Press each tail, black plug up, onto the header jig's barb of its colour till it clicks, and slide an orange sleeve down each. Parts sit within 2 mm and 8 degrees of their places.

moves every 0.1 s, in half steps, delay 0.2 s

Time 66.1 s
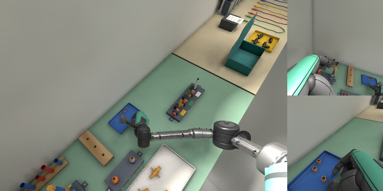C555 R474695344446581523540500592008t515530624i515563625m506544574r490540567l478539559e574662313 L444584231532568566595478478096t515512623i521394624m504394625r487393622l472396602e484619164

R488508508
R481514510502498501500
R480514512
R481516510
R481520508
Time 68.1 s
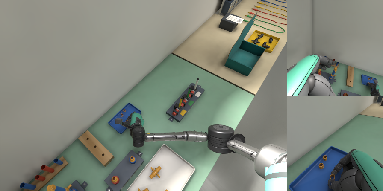C555 R467702347446581523539500592002t515534624i516559625m506544569r490541561l479540555e569663309 L444584231532568566595477478096t515512623i521394624m504394625r487393622l472396602e484619164

R524432512e518482528
R548432524500504500500
R569436533500506500500
R584440540500508500500t500505499m500500499r500501499
R587442542500508500500t500506498i500495498
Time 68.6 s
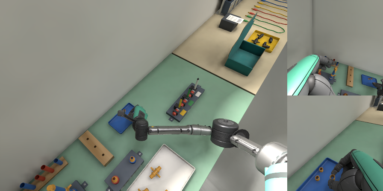C555 R476687351447581525542500591002t515534624i516559625m506544569r490541561l479540555e576659316 L444584231532568566595477478096t515512623i521394624m504394625r487393622l472396602e484619164

R590448542500508500500t500507498i500494498m500500498r499501498l500500499
R591454543500508500500t501507498i501493498m500500498l500500498e577462535
R593460545500510500500m500501498r500500498e580454535
R594464546498510499500m500501498l500501499
R596468547498508499500r500501499
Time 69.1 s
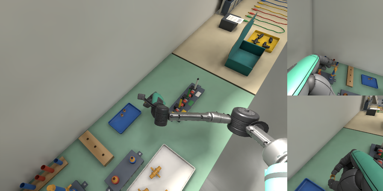C555 R498675362448581529548500588002t515534624i516559625m507544566r490542559l478540553e595651325 L444584231532568566595477477096t515512623i521394624m504394625r487393622l472396602e484619164

R596466547500508500500
R593466545500508500500e582442507
R591468541498508499500e571484489
R592470542498510499500
R597474546500510497500
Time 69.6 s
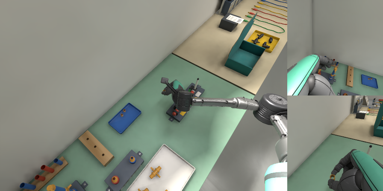C555 R522667374450581531554501584002t515534624i516559625m507545565r490543558l478541553e616638328 L444584231532568566595478477096t515512623i521394624m504394625r487393622l472396602e484619164

R599476550501510498500
R603484551500510500500e547538456
R603492551500512500500e544532456
R602498549501512498500e539528459
R597508546501510498500e534524461
